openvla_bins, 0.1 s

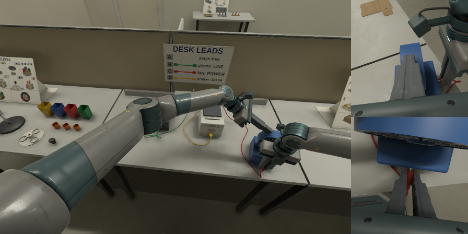R 404 226 714, 3 63 77, 93 26 -25, 11. L 403 58 679, 81 57 13, -37 67 -64, 0. Base. Camera 720, 0 -69 -72

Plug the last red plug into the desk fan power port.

129 126 130 128 128 128 15 128 128 128 128 128 128 0 128 128 128
